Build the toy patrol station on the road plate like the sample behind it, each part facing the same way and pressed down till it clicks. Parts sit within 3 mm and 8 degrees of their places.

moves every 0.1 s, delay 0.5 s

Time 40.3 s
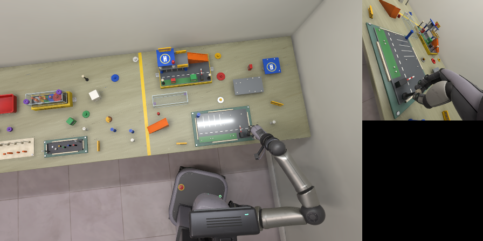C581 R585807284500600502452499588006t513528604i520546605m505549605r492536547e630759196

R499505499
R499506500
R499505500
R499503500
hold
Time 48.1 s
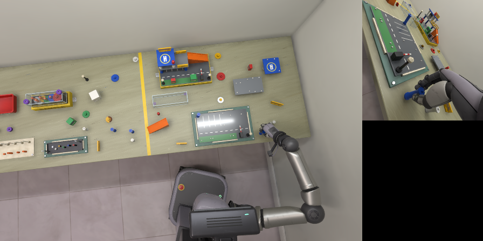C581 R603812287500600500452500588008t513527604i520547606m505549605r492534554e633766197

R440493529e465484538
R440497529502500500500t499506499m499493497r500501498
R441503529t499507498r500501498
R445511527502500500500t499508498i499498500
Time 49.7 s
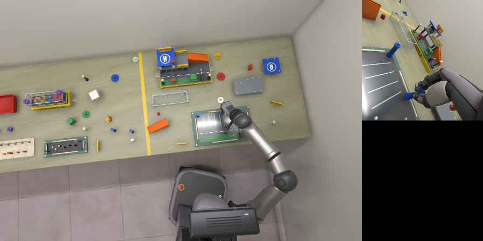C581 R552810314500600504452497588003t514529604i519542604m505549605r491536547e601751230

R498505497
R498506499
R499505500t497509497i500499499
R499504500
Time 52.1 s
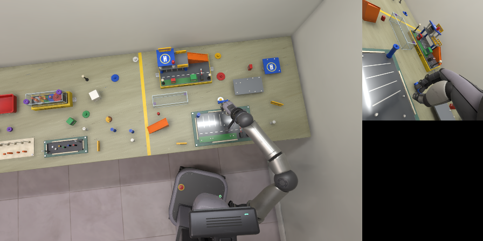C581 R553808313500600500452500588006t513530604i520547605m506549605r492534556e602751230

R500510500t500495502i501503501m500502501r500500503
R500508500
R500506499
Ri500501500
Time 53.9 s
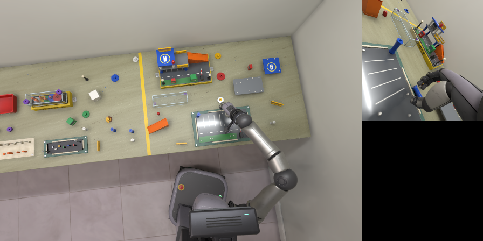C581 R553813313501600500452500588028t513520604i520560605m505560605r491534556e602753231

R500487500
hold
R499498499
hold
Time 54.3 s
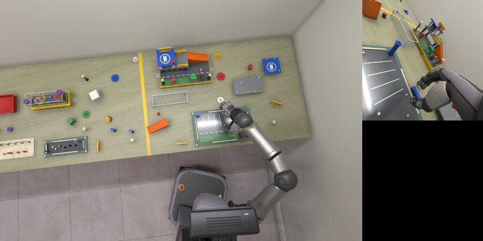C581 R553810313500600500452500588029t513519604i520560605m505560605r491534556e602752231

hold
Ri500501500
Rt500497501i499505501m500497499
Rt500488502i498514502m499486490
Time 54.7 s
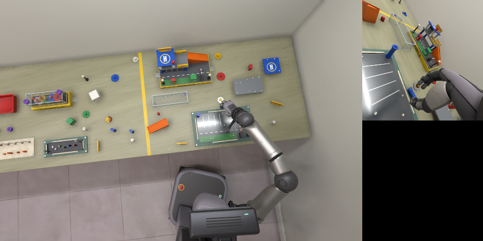C581 R553806313500600500452500588030t513518604i520561605m505561605r491534556e602751230

Rt500479500i496522500m499476473
Rt500476498i495522498m500480465
Rt500482497i494515497m501490469
Ri496507498
hold
Rm500500498
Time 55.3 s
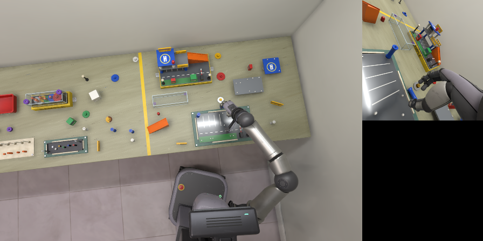C581 R553806313501600500452500588040t512507606i518574607m504546594r491534556e602751230

R500500500500500501500t500508501i500496501
R503501504497501505500t500517501i500489501
R508504508494504511500i500489501
R513507514491506518500t500512500i500487500
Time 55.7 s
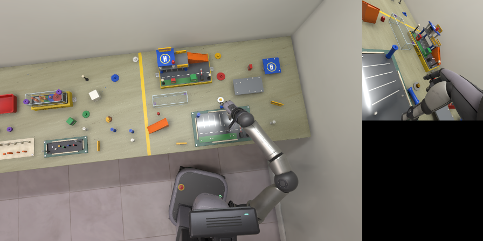C581 R553806313501600500452500588060t512490603i513589604m505536564r491534556e602751230

R518510518489508523500t500513500i500487500
R520512520488509527500t500514500i500487500
R522514520488510529500t500507500i500488500
R521515519489510528500i500495500
R519515517491509526500t500501500i500495500
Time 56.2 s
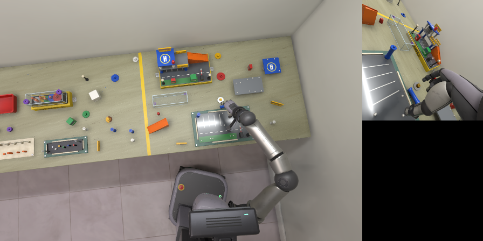C581 R554806314495600497453500588042t512503604i513579605m505536563r491534556e603753231

R515517514493508521500t500502500i500497500
R511518510496506516500t500503500i500497500
R505516505498503509500t500503499i500496499m500500499r500500499
R501512502t500502500i500499500r500500499
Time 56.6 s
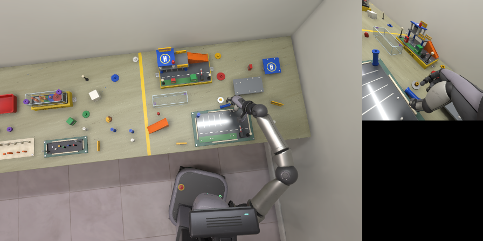C581 R561811322459590484464500593020t512517604i513563605m505536563r491534556e610770237

R499507500t500503500i500497500
Rt501506499i501494499m500500498r500500498
R499500499t500501500i500499500m500500501r500500501
Rt500498500i500502500r500500501
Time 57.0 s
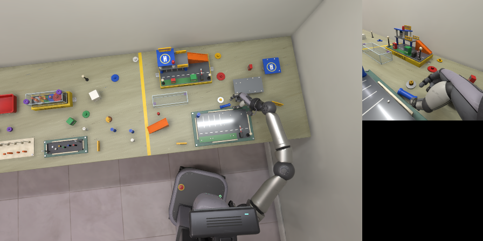C581 R565816326438576482472500596017t512518604i513560605m505536563r491534556e612779239

Ri499504501
R498499499
R494501498
R489504497499500500500
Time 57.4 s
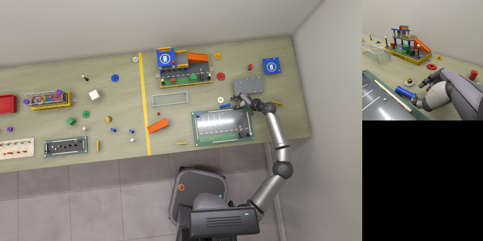C581 R566820327435574482473499596012t513522604i513556605m505536561r491534555e612782239

R486508496
R485512496e500506502
R489515497e501509501
R494514498
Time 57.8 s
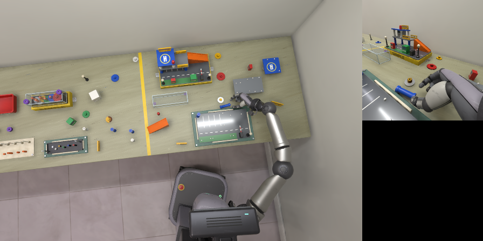C581 R566820327435574482473499596015t513520604i513559606m505536563r491534555e612782239

R498508499
hold
Rt497498501
Rt497501501i500495500
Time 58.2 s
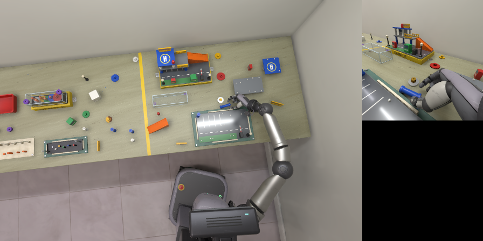C581 R562822326435574482473500596015t513520604i513559606m505536563r491534555e612782239

Rt497502501i500494500
Rt497503501i500494500
Rt497504500i501494500
Rt497505500i501494500
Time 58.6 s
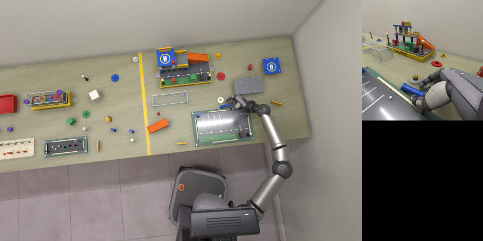C581 R561825326435574482473500596013t515522604i513559606m505536563r491534555e612784240

Rt497505500i501494500
Rt496506500i500494500
Rt496507499i500494499
Rt496504499i500496499
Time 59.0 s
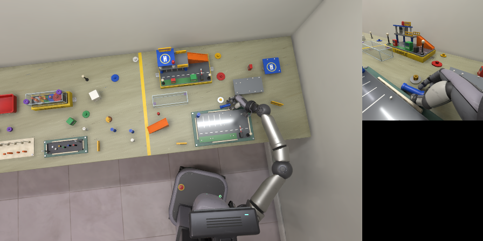C581 R561825325435574482473500596007t516524605i513552606m505536563r491534555e612784240

Rt496508497i501493497m500500499r500500499
Ri501493497m500500497r500500497
Rt496509497i501492497
Ri501493498m500500497
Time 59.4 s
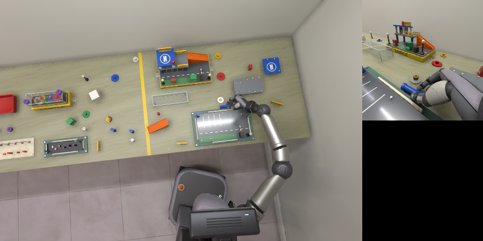C581 R561825325435574482473500596002t516527606i513547606m505536563r491534555e612784240

Rt497509498m500500497r500500498
hold
hold
Ri501492498m500500498r500501498
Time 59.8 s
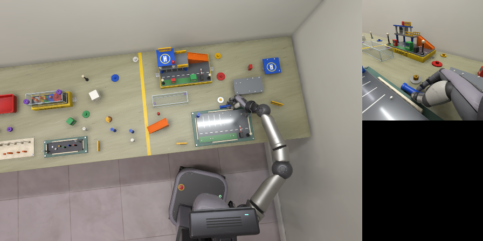C581 R561825325435574482473500596001t517527605i514546605m505536560r491534553e612784240

Re502508500
Re503514501
Re504519500
Re504522499
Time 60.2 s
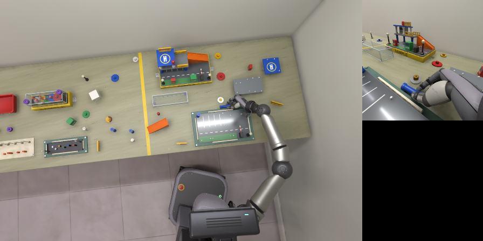C581 R561825325435573482473500596001t517528605i513546606m505536558r492534551e612784240

Re503523500
Re500522500
R498496499500499499500
R498484499500499498500e500502500
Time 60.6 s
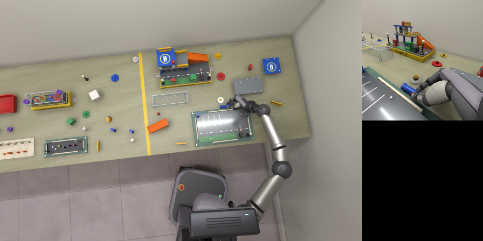C581 R561825326435574482473500596001t517528605i513546606m505536556r491535550e613788239

R493468500502500492500e497486502
R487455501505500483500e491468504
R480453502508500475500t499504499e484454506
R477462502509500471500t500505498i501495498e479455506
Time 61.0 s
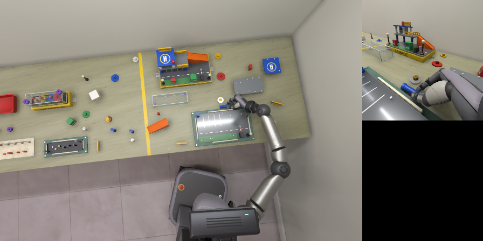C581 R561825326435574482473500596001t516528605i513546606m505536556r491535550e614793239

R484478501506501479500m500501500
R492490500
Rt500505499
Rt499503500i500497499
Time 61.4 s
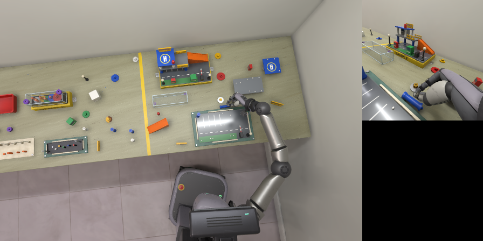C581 R557812326449585485473500596000t514533604i514542605m505536556r491535550e611785240

hold
R500501498500501501500t499502499i500498499m500500501r500500501
R502503497499502503500t500499500i500502500m500499504r500499503
R504505496499503506500t499497500i499506500m500499506r500499505
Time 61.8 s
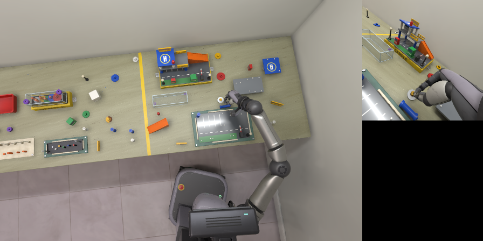C581 R554807327465593490474500596000t514533604i514542605m505537556r491535550e607777241

R505506496499503507500i499506500m500500505
R506508495498504508500t500498500m500500503r500500503
R506510495498504508500
R506513495498504508500
R506517495499504508500
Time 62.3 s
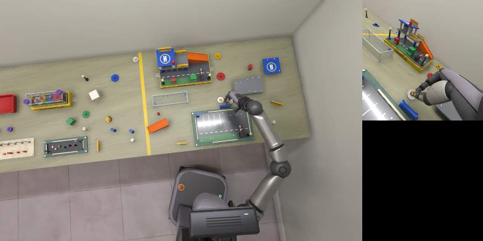C581 R554808326464593490475500597000t513532604i514543605m505537557r492535551e608777241

R504522496499503506500
R502524498
R499523499
R499519500
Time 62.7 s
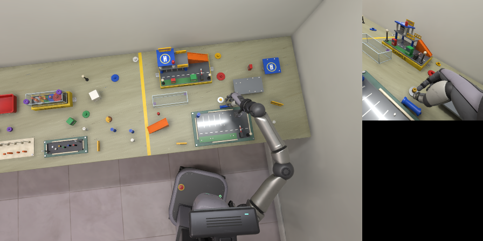C581 R557811325453588490480500598000t513530604i513548605m505536562r492534555e613781238

R499512499
R499506499
hold
hold
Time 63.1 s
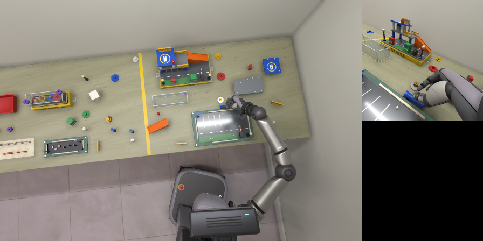C581 R558818324447585491483500598000t513530604i513548605m505536562r492534555e616784237

hold
R498500500
R497501499
R497502499
